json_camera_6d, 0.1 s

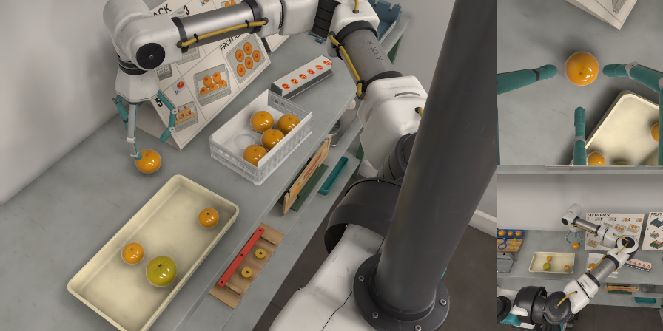R -229 -52 957, -10 65 75, 79 51 -34, 66, tips 0 -40 200, 34 20 199, -35 20 199. Base. Camera 1628, 1 -65 -76
{"arm": {"position": [-0.229, -0.052, 0.957], "rotation": [0.602, -0.561, 0.568, 0.792, 0.508, -0.339], "gripper": 0.066, "thumb": [0.000, -0.040, 0.200], "index": [0.034, 0.020, 0.199], "middle": [-0.035, 0.020, 0.199]}, "base": [0.000, 0.000, 0.000]}

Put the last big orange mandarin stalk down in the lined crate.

{"arm": {"position": [-0.229, -0.046, 0.965], "rotation": [0.603, -0.562, 0.566, 0.792, 0.509, -0.338], "gripper": 0.067, "thumb": [0.000, -0.039, 0.199], "index": [0.035, 0.020, 0.199], "middle": [-0.035, 0.020, 0.199]}, "base": [0.000, 0.000, 0.000]}
